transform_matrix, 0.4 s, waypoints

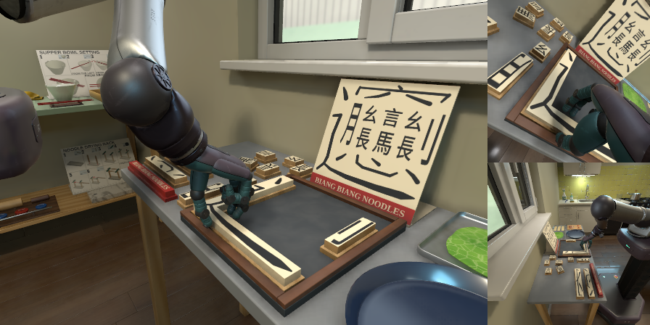R 369 -124 41, 0 0 -100, 100 0 0, 36, tips 15 21 124, 24 72 126, 6 72 125, -10 41 63, -22 40 56. Base. Camera 146 -486 288, 56 75 -35, 80 -60 -1
matrix: 0.005 1.000 0.005 0.369 1.000 -0.005 -0.002 -0.124 -0.002 0.005 -1.000 0.041; gripper: 0.036; thumb: 0.015 0.021 0.124; index: 0.024 0.072 0.126; middle: 0.006 0.072 0.125; ring: -0.010 0.041 0.063; little: -0.022 0.040 0.056
base: 0.000 0.000 0.000

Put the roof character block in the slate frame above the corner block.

matrix: 0.005 1.000 0.004 0.385 1.000 -0.005 -0.002 -0.069 -0.002 0.004 -1.000 0.078; gripper: 0.049; thumb: 0.015 0.015 0.124; index: 0.024 0.079 0.126; middle: 0.006 0.079 0.125; ring: -0.010 0.041 0.065; little: -0.021 0.040 0.059
base: 0.000 0.000 0.001
